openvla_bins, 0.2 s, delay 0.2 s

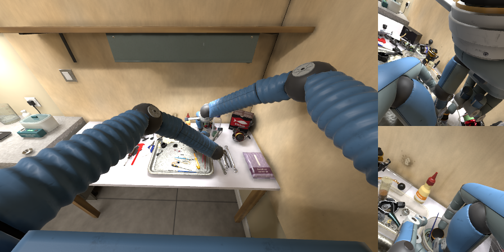R 90 29 987, 4 74 68, 3 -68 74, 13, tips 26 49 197, 28 103 200, 12 72 101, -18 69 90. L 81 41 966, 25 -17 95, 96 18 -22, 56, tips 27 -19 198, 27 -131 200, 11 -71 107, -18 -67 95. Camera 696, 0 -78 -63

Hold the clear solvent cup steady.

128 128 128 128 128 128 0 128 128 128 128 128 128 128 128 128 128 128 128 128 128 128 128 128 128 68 128 128 128 128 128 128 128 128 128 128 128 128
